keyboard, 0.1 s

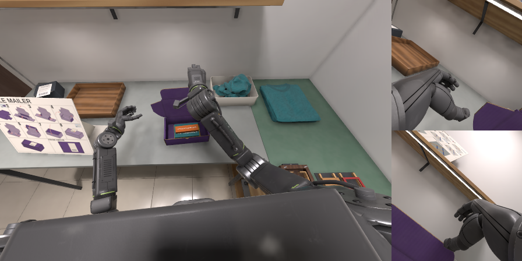R -15 342 460, -8 71 70, -7 -71 70, 50, tips 13 9 105, 18 71 105, 4 71 105, -11 71 102, -24 73 92. L -291 495 426, 73 26 64, 66 0 -75, 50, tips 12 -8 104, 17 -71 105, 3 -71 105, -10 -71 102, -23 -73 92. Base. Head -6 57. Camera 661, 0 84 54, 100 0 0

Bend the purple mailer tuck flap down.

R> a1 f4 w4 x1
